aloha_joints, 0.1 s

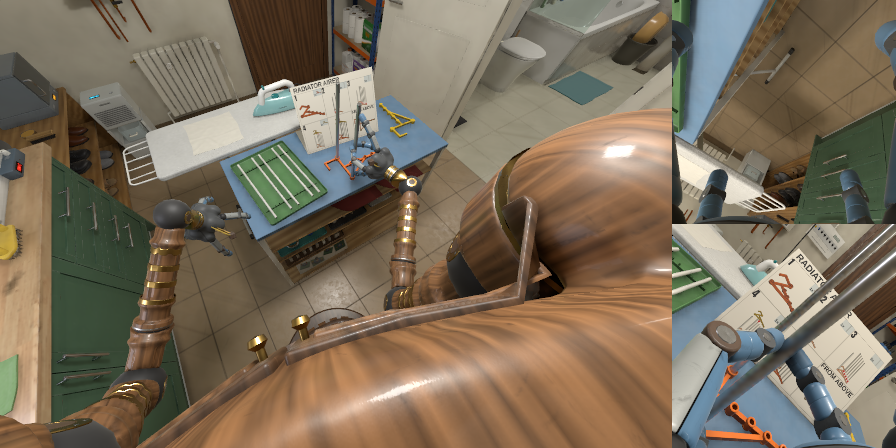R joints 56 -2 -21 104 81 -55 14, 711 -397 197, 95 32 0, 32 -95 0, 7, tips 0 -13 177, 145 0 157, 1 13 177, -145 0 158. L joints 69 29 -88 119 23 -95 30, 640 211 100, 38 -7 -92, -92 2 -38, 195, tips 0 110 179, 110 0 179, 0 -110 179, -110 0 179. Torso joints 488. Base. Camera 94 -27 854, 43 -20 -88, -42 -91 0
[1.203, 0.501, -1.534, 2.069, 0.403, -1.651, 0.515, 1.00, 0.000, 0.110, 0.179, 0.110, 0.000, 0.179, 0.000, -0.110, 0.179, -0.110, 0.000, 0.179, 0.973, -0.042, -0.362, 1.811, 1.413, -0.953, 0.243, 0.04, 0.000, -0.013, 0.177, 0.145, 0.000, 0.157, 0.001, 0.013, 0.177, -0.145, 0.000, 0.158, 0.488, 0.000, 0.000, 0.000]

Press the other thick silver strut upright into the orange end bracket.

[1.199, 0.502, -1.531, 2.067, 0.404, -1.650, 0.516, 1.00, 0.000, 0.110, 0.179, 0.110, 0.000, 0.179, 0.000, -0.110, 0.179, -0.110, 0.000, 0.179, 0.973, -0.042, -0.361, 1.795, 1.419, -0.952, 0.227, 0.00, 0.000, 0.017, 0.154, 0.138, 0.000, 0.164, 0.000, -0.030, 0.138, -0.137, 0.000, 0.164, 0.488, 0.000, 0.000, 0.000]
